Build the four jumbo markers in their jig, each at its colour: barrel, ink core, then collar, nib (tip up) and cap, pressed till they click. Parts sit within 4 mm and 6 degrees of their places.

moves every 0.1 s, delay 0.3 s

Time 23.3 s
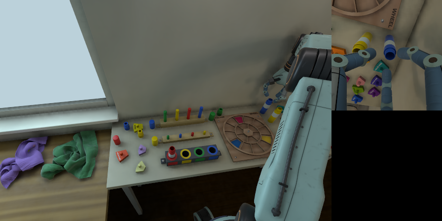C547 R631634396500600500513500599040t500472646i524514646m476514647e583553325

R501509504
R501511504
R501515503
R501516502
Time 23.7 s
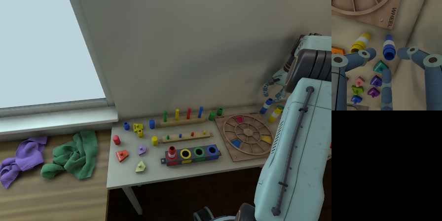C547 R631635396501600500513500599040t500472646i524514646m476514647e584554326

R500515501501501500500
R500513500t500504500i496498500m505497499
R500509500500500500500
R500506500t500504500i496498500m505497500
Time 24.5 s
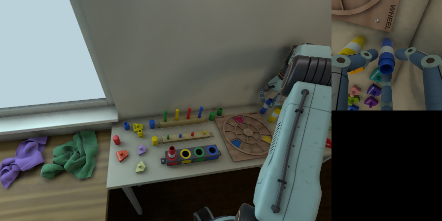C547 R632646398500600500513500599032t500476646i521512646m480511646e585559328

Rt500499500i500499500m502499500
Rt500502499i496497498m504498498
R500498500t500506497i492495496m508495496
R499489499t500509496i488494494m510494494
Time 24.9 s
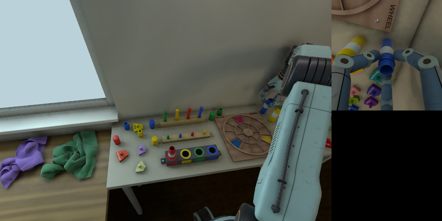C547 R632646398500600500513500599024t500480647i518511647m483510647e585559328

R496479497i489494495
R487470490500499500500
R477466483500497500500
R467470476500496500500
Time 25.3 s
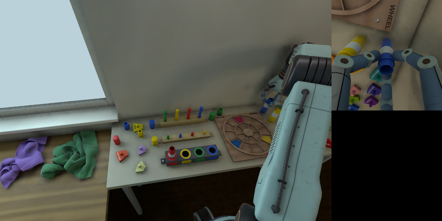C547 R632644398500600500513500599022t500480646i517510646m484509646e585558328

R462478471499496501500i491494495
R459485469499496501500
R458489468500496500500
R457492467500496500500
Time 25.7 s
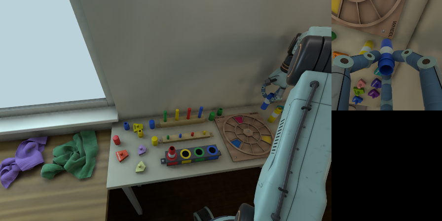C547 R622631391501600501510499600022t500480646i516510646m484508646e576543321

R457495468499496501500
R456498468499496501500
R457500468499496500500
R457501468499496500500
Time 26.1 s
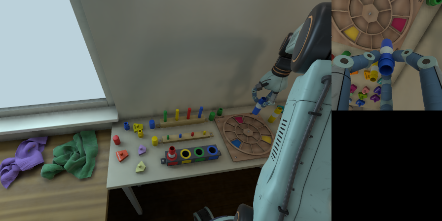C547 R604625377501600501504499600022t500480646i516509646m484508646e563527308

R457502467499496501500
R457503467499496501500
R457504468499496501500
R458506469499496500500
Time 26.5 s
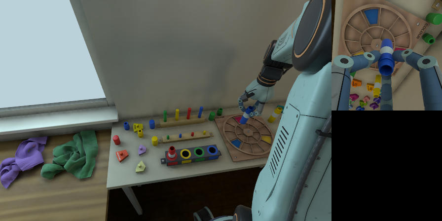C547 R584625362501600501497499600022t500480646i516509646m484508646e551517295

R458508468500496500500
R461509470500496501500
R466510474499497501500
R476511483499498501500
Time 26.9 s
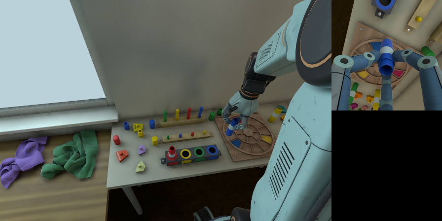C547 R565627348501600500491500600022t500480646i516509646m484508646e543512282

R485512490500498501500
R494507495
hold
hold
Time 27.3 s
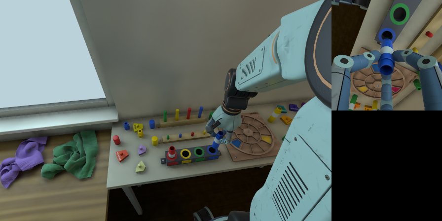C547 R550632337501600500486500599022t500480646i516509646m484508646e540510274

hold
R500501501499500500500
R501503501
R502505502499500501500
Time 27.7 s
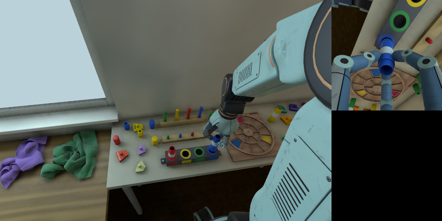C547 R549634336500600500485500599022t500480646i516509646m484508646e540510274

R501505501
R500505500
R500505500
R500505500
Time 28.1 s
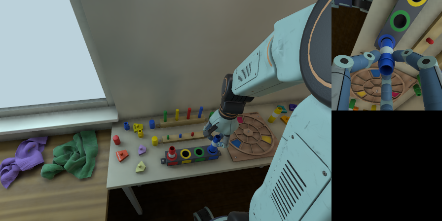C547 R549635336500600499485501599022t500480646i516509646m484508646e540511276

R500505500
R500505500
R500505500
R500505500
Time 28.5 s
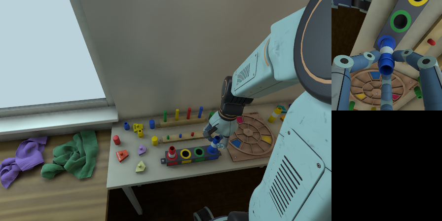C547 R549637336499600499485501599022t500480646i516509646m484508646e540511278

R500505500t500508497i492493496m509496496
R500505500
R500505499
R500505499
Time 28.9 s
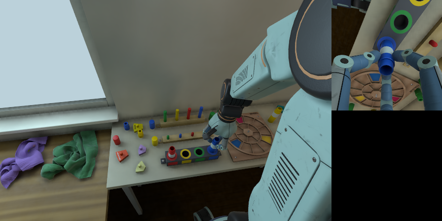C547 R549640336499600499485501599022t500480646i516509646m484508646e540512280

R500505500
R500505501
R500505500
R500505500
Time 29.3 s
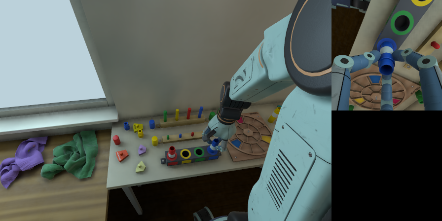C547 R549642336499600499485501599022t500480646i517509646m485509646e541512282

R500505500i490494495m508495496
R500504500
hold
hold
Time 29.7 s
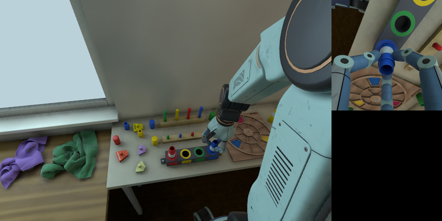C547 R549644336499600499485501599022t500480646i517509646m485509646e541513284

R500500500t500506497i493495496m507496497
R500499500t500502499i498498499m502499499
R500498500t500499500i501501500m499501500
R500496500t500497500i503502500m497502500
R500489500t500495500i504502500m496502500
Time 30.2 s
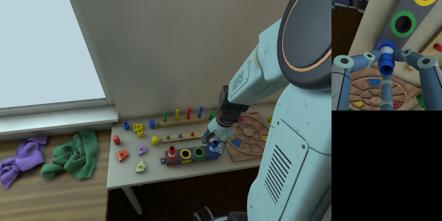C547 R549645336499600499485501599022t500480646i517509646m485509646e541513285

R502480501t500492500i506504500m493504500
R512473502t500495500
R523471504
R535476508
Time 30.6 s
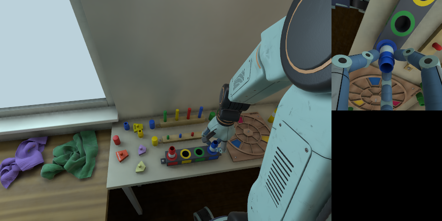C547 R549643336499600499485501599028t500477646i519511646m482510646e541512282

R544484510m499501501
R548490510t500500501
R549492510
R549494510
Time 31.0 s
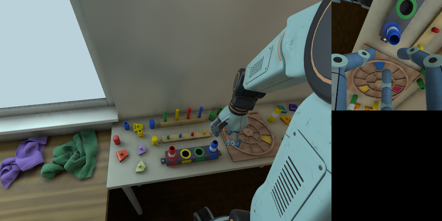C547 R559631338499600499485501599040t500472646i524514646m476513646e541510276

R548496510
R548497511
R549498511
R549499510501500499500
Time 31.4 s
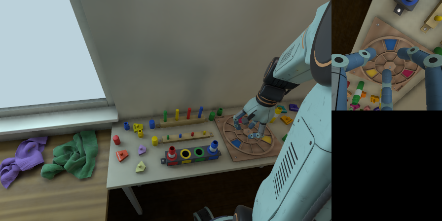C547 R580627342499600499485501599041t500472647i524514646m475514647e547512282

R549500510
R549501510
R549503511
R548505510
